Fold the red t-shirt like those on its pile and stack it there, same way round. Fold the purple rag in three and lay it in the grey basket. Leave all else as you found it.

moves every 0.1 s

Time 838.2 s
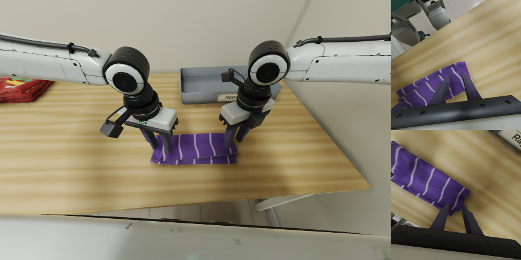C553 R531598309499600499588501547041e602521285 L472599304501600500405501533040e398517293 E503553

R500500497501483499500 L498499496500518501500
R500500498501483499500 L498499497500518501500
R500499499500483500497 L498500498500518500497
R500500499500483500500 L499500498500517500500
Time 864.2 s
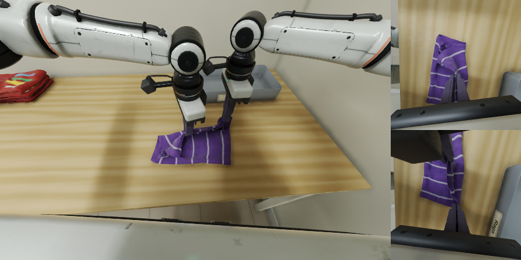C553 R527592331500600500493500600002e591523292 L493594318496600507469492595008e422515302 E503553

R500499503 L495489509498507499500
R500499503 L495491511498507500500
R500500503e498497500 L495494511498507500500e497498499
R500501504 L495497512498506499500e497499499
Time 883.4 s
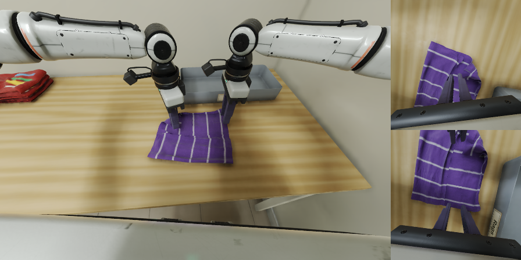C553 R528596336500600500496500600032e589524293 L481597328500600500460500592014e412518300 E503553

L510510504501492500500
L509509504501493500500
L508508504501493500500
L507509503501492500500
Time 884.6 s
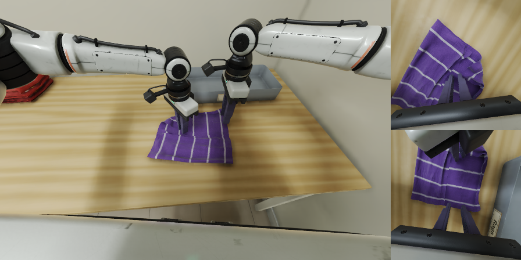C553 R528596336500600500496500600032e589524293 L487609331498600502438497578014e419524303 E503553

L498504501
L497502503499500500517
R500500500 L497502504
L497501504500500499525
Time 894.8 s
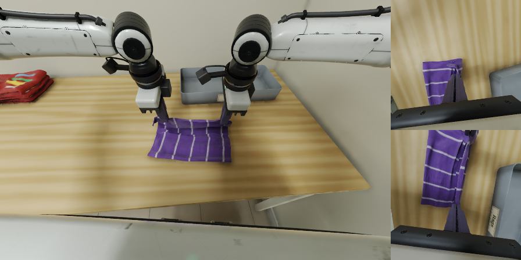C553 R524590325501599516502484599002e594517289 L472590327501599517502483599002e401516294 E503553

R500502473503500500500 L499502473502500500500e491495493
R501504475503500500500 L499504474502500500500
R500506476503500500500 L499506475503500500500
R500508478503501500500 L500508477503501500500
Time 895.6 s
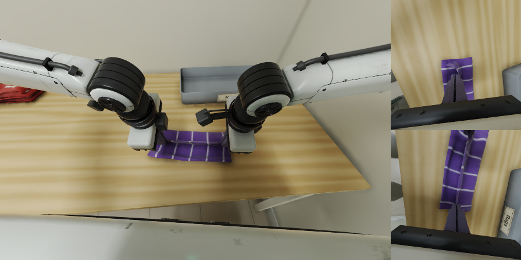C553 R524597307501596526503474596002e598518287 L472596309501597526503474597002e397515292 E503553

R501512491503500500500 L500512491503500500500
R500512493503500500500 L500512493503500500500
R500511495 L499511495503501500500
R500510497502501499500 L500511496
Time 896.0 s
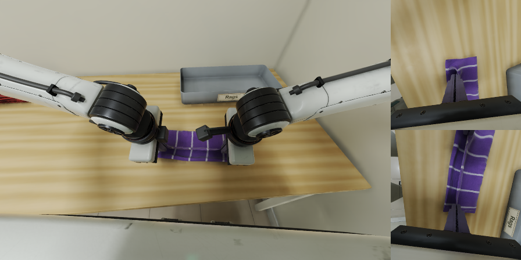C553 R524602305501596530503470595002e597519288 L472601306501595530503470595002e399518293 E503553

R500509498 L500510498501500500500
R500508499 L499509499
R500505500 Le502500501
R501502500 L500501500
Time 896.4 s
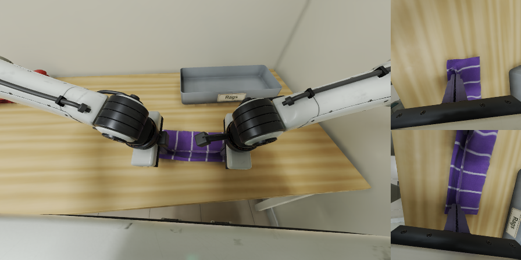C553 R524605304501595531503469595002e596521289 L472605305501595531503469595002e399520294 E503553

hold
hold
R500499500499501500516 L500499500499501500516
R500499499498502500529 L500499499498502500529
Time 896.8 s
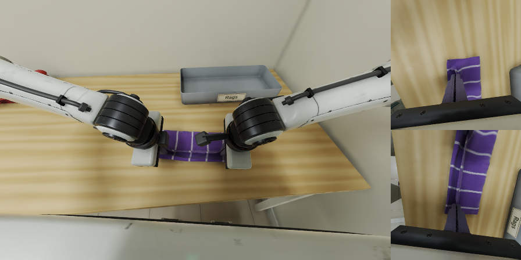C553 R524605304501595530504470595002e596521289 L472605305501595530504470595002e399519294 E503553

R500498498496501500500 L499498499496501501500
R500498497493500500540 L499498499493500501540
R500497497492500501536 L500497498492500500540
R499496496492500501517 L500497498492500500540
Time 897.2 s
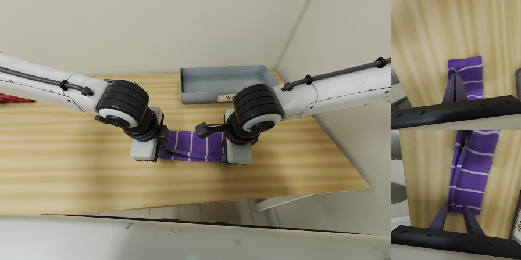C553 R524604303501598520505480598047e597521289 L471604304501598519505481598002e398519293 E503553

R499496497493500500500 L500497498493500500540
R499497497494500500500 L499497498494500500540
R499497497494500500500 L499497499494500501526
R499497497494500500505 L500498499494500501510
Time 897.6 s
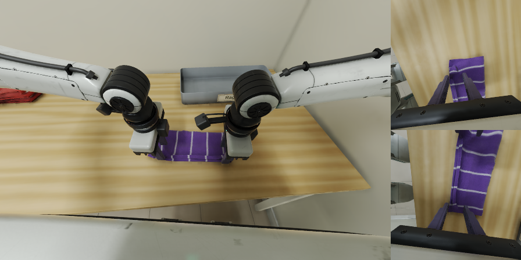C553 R524602301501599510505490599052e597521289 L471602304500600510505490599042e398519293 E503553

R498498497494500501500 L500498499494500500500
R497498498494500501500 L500498499495500500500
R498498499 L500499499497500500500
hold
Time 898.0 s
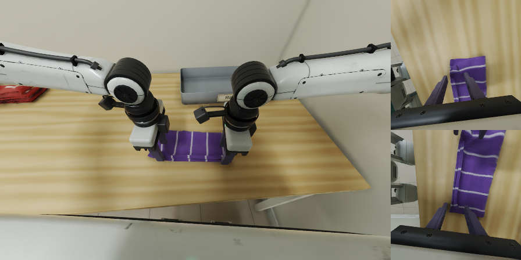C553 R523602301500600503505497600052e597522289 L471602303500600503505497600052e398520293 E503553

hold
hold
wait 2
R500503499498501500497 L500504500500500500497
R500506499496501500496 L500508499500500500496
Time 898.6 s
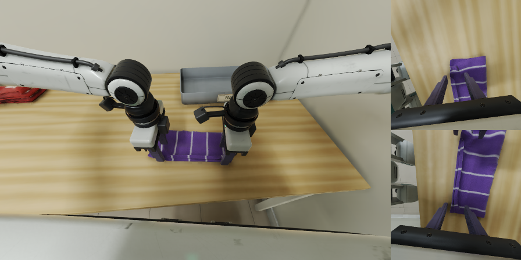C553 R523603300500600502506498600052e597522289 L471603303500600504505496600052e398520294 E503553

R500507499495500500500 L500510499
R500505499495500500500 L499510499e500501500
R500504498496500500500 L499510499
R500504499496500500500 L500509500
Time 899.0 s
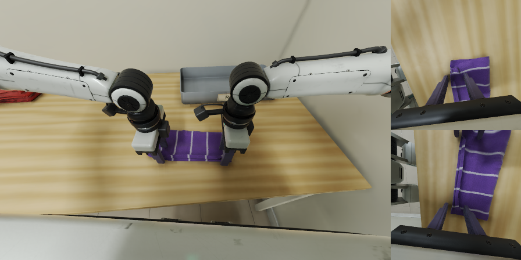C553 R523604300500600495505505600048e596524290 L471607303500600504505496600048e398521294 E503553

R500504498495500500500 L501509500
R500503498496500500500e499500501 L500507500
R500501497 L500504500
R499500496499500500500
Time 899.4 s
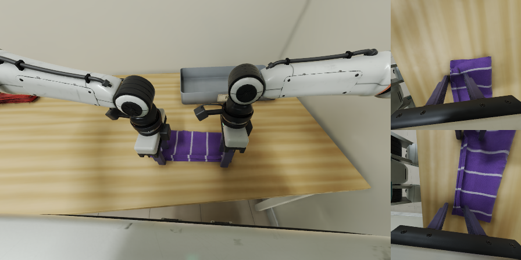C553 R523606299500599490505510599048e595525290 L471609303500600504505496600048e399522295 E503553

R499501493
R500501491
R500500489
R499500489
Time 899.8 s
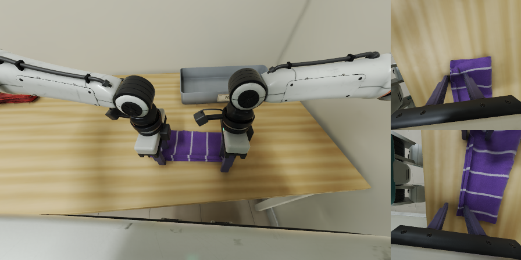C553 R523606294500599489506511599048e596526290 L471609303500600504505496600048e399522295 E503553

R499501490
R500502490
R500502490
R499501492
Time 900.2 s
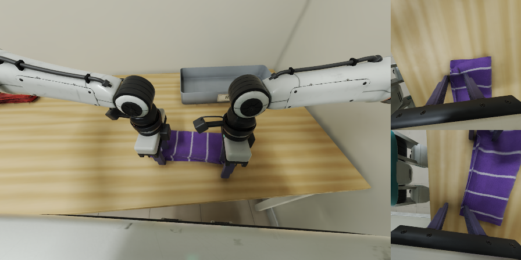C553 R523606291500599489506511599048e596526290 L471609303500600504505496600048e399522295 E503553

R499499495
R500496499
R500491501
R500488502
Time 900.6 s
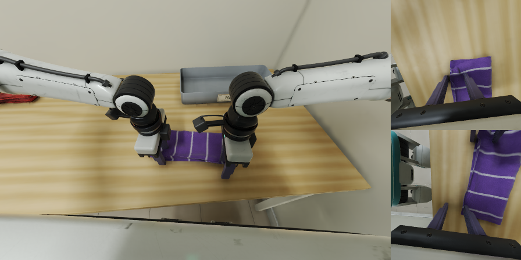C553 R522604289500599489505511599048e596525290 L471609303500600504505496600048e399522295 E503553

R501489503
R501491504
R500495505502500500500
R500498507504500500500
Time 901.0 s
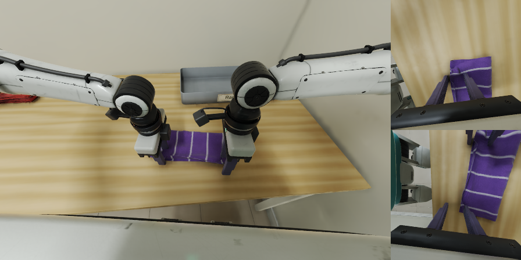C553 R522601291500600491505509599048e597523289 L471609303500600504505496600048e399522295 E503553

R501500508505500500500
R501501509505500500500e499495499
R500502510504500500500
R500501511504500500500
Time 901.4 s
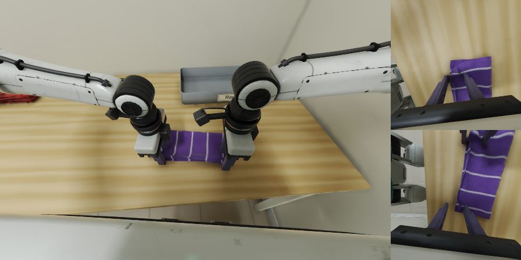C553 R523601296500600498505502600048e597521289 L471609303500600504505496600048e399522295 E503553

R501502512505500500500
R501502512505500500500
R500501508
hold
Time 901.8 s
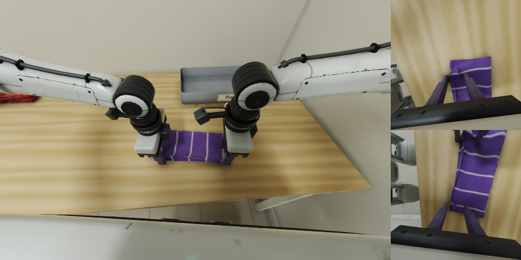C553 R523601300500600503505497600048e597521289 L471609303500600504505496600048e399522295 E503553

hold
hold
R495502501
R490504501 L500501500499500500500
R490504501499500500500
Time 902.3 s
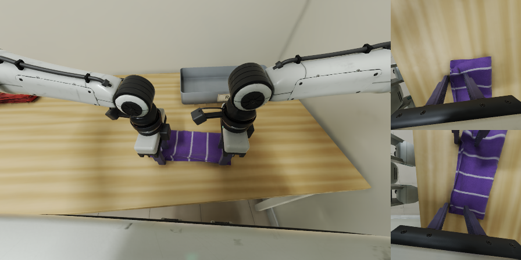C553 R521602300500600503505497600048e595522290 L471609303500600504505496600048e399522295 E503553

R494505500
R497506500
R499507500 L499501500499500500500
R500508500
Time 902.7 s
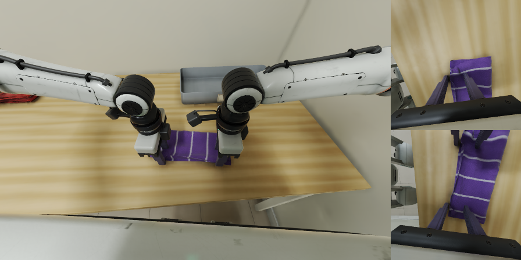C553 R519605300500600502505498600048e593523291 L471609303500600503505497600048e399522295 E503553

R500509500
R500510500
R500510500500500500494 L500501500499500500494
R500506502
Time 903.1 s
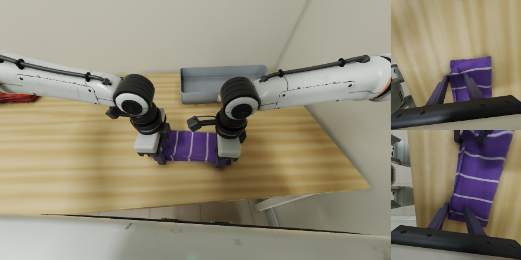C553 R519609300500600502505498600048e592526292 L471609303500600502505498600048e398522295 E503553

R500502503500500500488 L500502501500500500488
R500502503 L500502503
R500502502500500500492 L500501502499500500492
R500502504 L500502503
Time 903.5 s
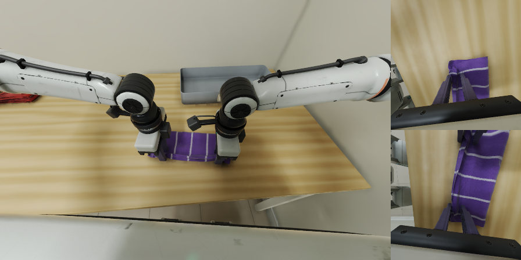C553 R519609301500600503506497600028e592526292 L471609304501600503505497600028e399523295 E503553

R501502503500500500495 L500502503500500500495
R501502504 L500502504
R501502504500500500495 L500502504500500501495
R500502504 L500502505
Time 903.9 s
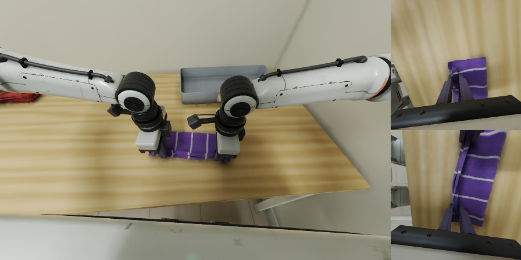C553 R519609303500600504505496600018e592526292 L471609306500600503505497600018e399523295 E503553

R500502503500500500495 L500502504501500500494
R501502504501500500500 L499502504
R501502503501500500494e498497500 L499502503501500500493
R501501504501500500494 L500501504501500500493
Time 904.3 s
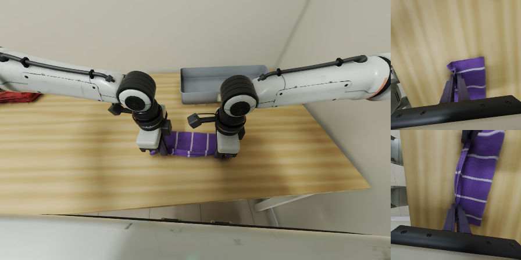C553 R519609304500600505505495600006e592525292 L471609307500600504505496600009e399523295 E503553

R501501504502500499500 L500501504502500500495
R501501504 L499501504502500500495
R500501502501500500500 L499501503
R500501501501500500490
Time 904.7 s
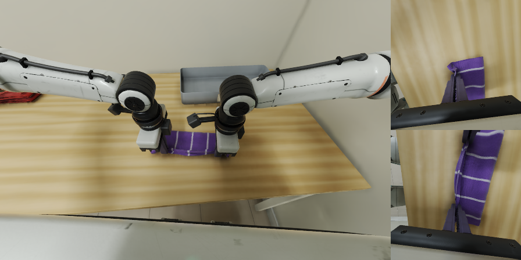C553 R519609305500600507505493600006e592525292 L471609308500600506505494600004e399522295 E503553

hold
L500501500500500500490
hold
hold
R501499501 L499499501501500500500
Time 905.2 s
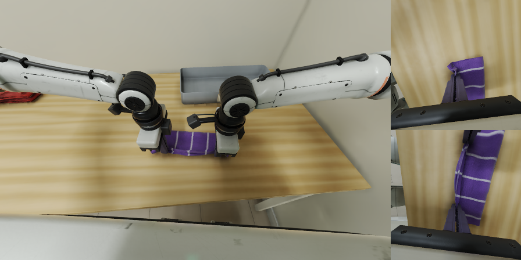C553 R519609305500600508505492600004e592525292 L471609308500600506505494600003e399522295 E503553

R500497501 L499497501
R500494501501501500500 L500494501501501500500
R500492501 L500492501501501500500
R500491502 L500491502501500500500
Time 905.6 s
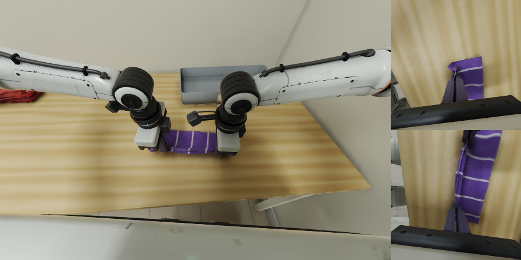C553 R519606305501600508506491599004e592523292 L471606309501600508506492599003e398521294 E503553

R500491504501500500500 L500490503501500500500
R500489505 L501489505502500500500
R500488506501500500500 L501488506
R500488507 L500487507501500500500
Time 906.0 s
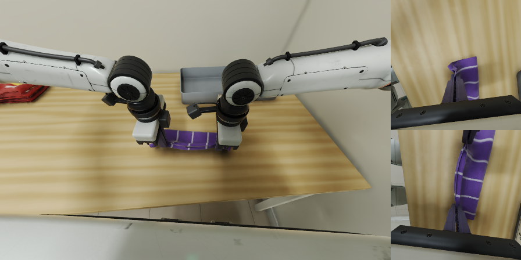C553 R519601308501600510506490599004e592521291 L472601311501599510506490599003e398519294 E503553

R500487508501500500500 L500487508
R501487508502500500500 L500488508501500500500
R501489508 L501489508
R501490509 L501489509501500500500
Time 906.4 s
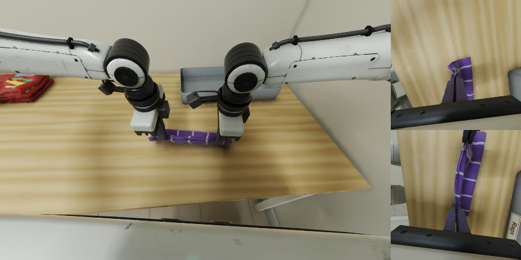C553 R520596311500599512506488599004e593519290 L472596314501599511506489599003e398517293 E503553

R500490509501500500500 L500490509e503492499
R500491509 L500491509501500500500
R500492509 L500492509
R500492509 L501492509501500500500
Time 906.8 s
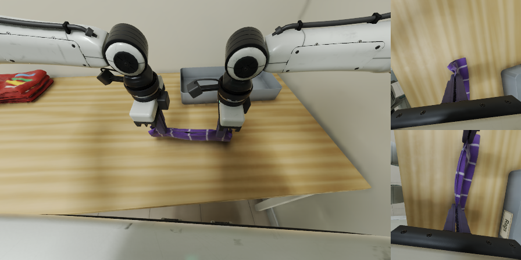C553 R520592315500599512506488599004e592517290 L472592318501599512506487599003e399515293 E503553

R501492510501500500500 L501492510
R501493510 L500493510501500500500
R500493511501501500500e496494500 L500493511
R500495508 L500495508501500500500
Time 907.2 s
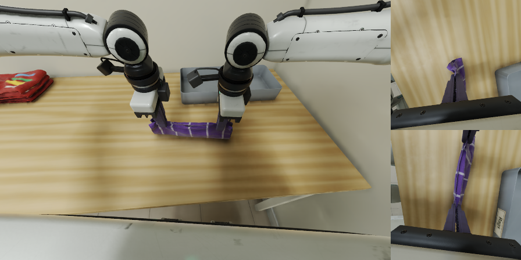C553 R520589320501599514506486599004e592516290 L472588323501599513506486599003e400514293 E503553

hold
hold
R500500500
hold
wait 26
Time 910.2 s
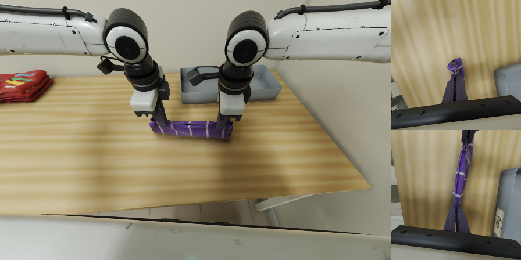C553 R520588320500599514506486599004e592515290 L472588323501599514506486599003e400513293 E503553

R500495503501500500500 L500494504
R500489507 L500489507501500500500
R500486508502499500500 L501487507502500500500
R501486508 L501486507502499500500
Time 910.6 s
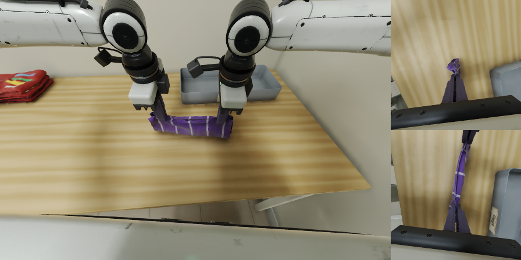C553 R520584323500599516505484599004e591514289 L472584326501599516506484599003e400512293 E503553

R502486508502500499500 L501485507
R502486509 L502486508502500500500
R501485509502499500500 L502486508502500500500
R502484508503499500500 L502484508502499500500
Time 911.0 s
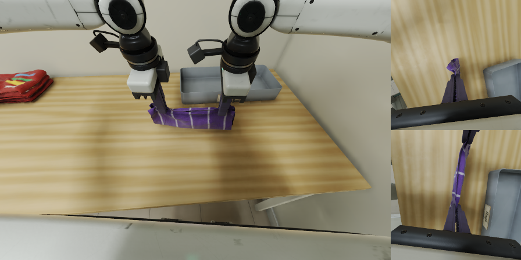C553 R521577327501598518505482598004e591511289 L473577329501598518505482598003e401510292 E503553

R504483508 L503482508503499500500
R504482509502500500500 L504482508503500500500e505489498
R504481510503500500500 L504482508502500500500
R504481509503500500500 L504482508502499500500
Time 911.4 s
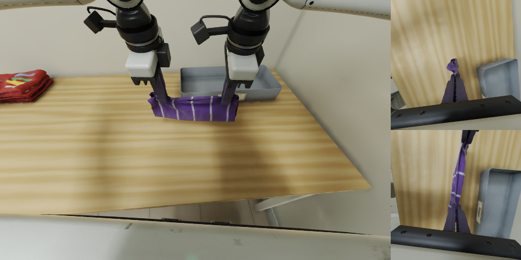C553 R523569331501598522505478597004e591508288 L475569333501598521504479598003e403506292 E503553

R505483509502499500500e500491496 L504483509503499500500
R505485510502499500500 L505484509503500500500
R506487510503500500500 L506486509503500500500
R506489511503500499500 L506489510
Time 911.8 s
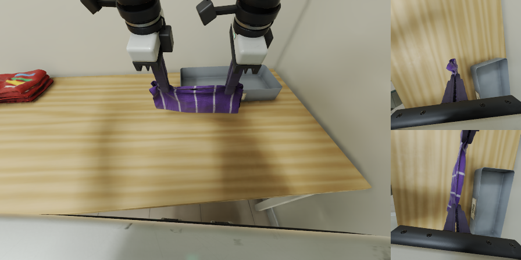C553 R525563335501597525504475597004e592505286 L477563337501597525504475597003e406503292 E503553

R506491511503499499500 L506492510502499500500
R507493511 L507493510503499500500
R508494512502500500500 L508494511503499500500
R509496513503499500500 L509495512503499500500
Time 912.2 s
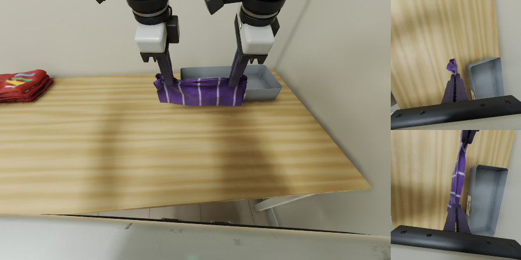C553 R528560340501596528503472596004e593505285 L480560341500596528502472596003e410502293 E503553

R509497514503499500500 L509497512
R509498512502499500500 L509498511503500499500
R506499507502500500500 L505499507
R502499503 L501499502501500500500
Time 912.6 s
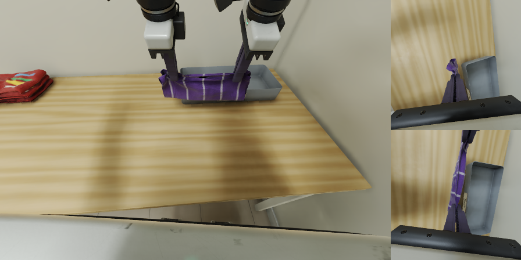C553 R531559344501595531502469595004e594506285 L483559345501595531502469595003e414502295 E503553

hold
L500500500
hold
hold
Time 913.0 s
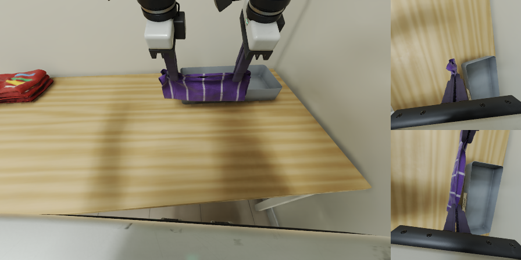C553 R531559344501595531502469595004e594506285 L483559345501595531502469595003e414502295 E503553

B502500500
B503500499
B504500499
B505500500
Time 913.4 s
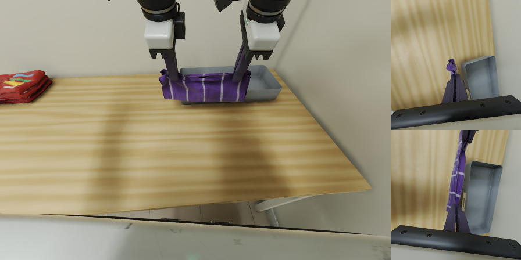C553 R531559344501595531502469595004e594506285 L483559345501595531502469595003e414502295 E503553

B507500500
B508500499
B508500499
B509500499
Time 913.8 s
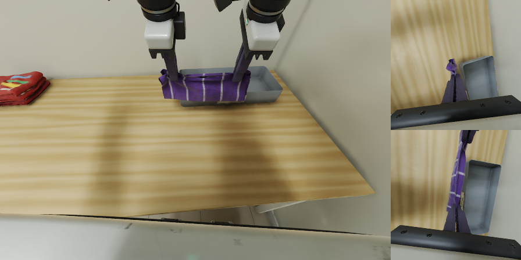C553 R531559344501595531502469595004e594506285 L483559345501595531502469595003e414502295 E503553

B510500499
B510500499
B510500499
B510500499
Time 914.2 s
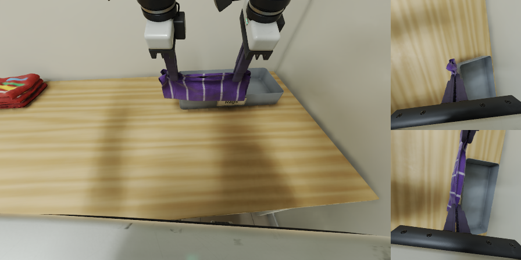C553 R531559344501595531502469595004e594506285 L483559345501595531502469595003e414502295 E503553

B510500498
B510500498
B510500499
B509500499
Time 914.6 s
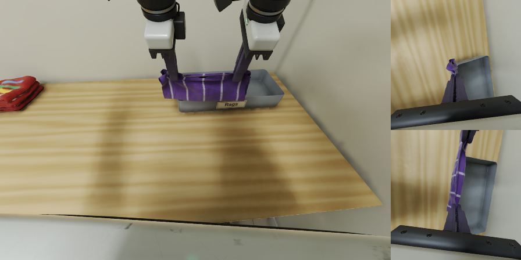C553 R531559344501595531502469595004e594506284 L483559345501595531502469595003e414502294 E503553

B509500499
B508500499
B507500500
B506500500
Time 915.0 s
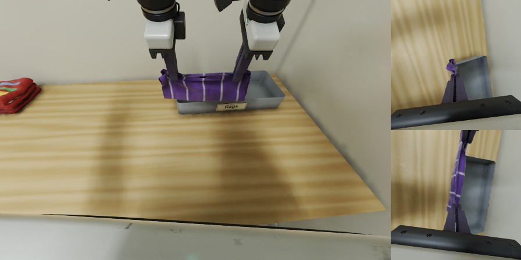C553 R531559344501595531502469595004e594506284 L483559345501595531502469595003e414502294 E503553

B505500499
B504500499
B503500500
hold
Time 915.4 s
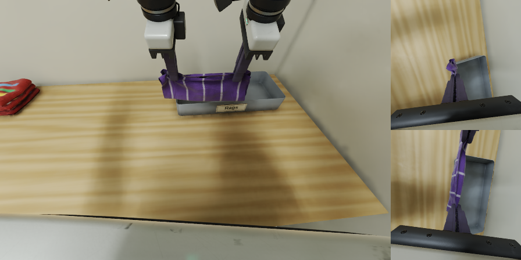C553 R531559344501595531502469595004e594506285 L483559345501595531502469595003e414502295 E503553

hold
hold
hold
hold
